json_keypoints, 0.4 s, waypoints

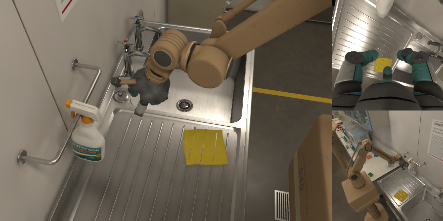R 641 -130 1273, 35 -3 -94, -3 -100 2, 45, tips 0 -33 119, 29 17 118, -28 16 119. Camera 454 430 1959, 13 -61 -78, -98 -21 0
{"arm": {"points": [598.6, -127.2, 1385.0, 641.5, -97.7, 1272.1, 639.7, -163.0, 1273.2], "thumb": [0.0, -33.2, 118.9], "index": [28.7, 16.6, 118.4], "middle": [-28.5, 16.4, 118.7]}}

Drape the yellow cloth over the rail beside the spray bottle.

{"arm": {"points": [555.1, -191.0, 1319.4, 583.6, -162.9, 1202.1, 581.7, -224.8, 1203.2], "thumb": [0.0, -32.3, 119.4], "index": [28.3, 15.8, 119.0], "middle": [-27.1, 15.7, 119.2]}}
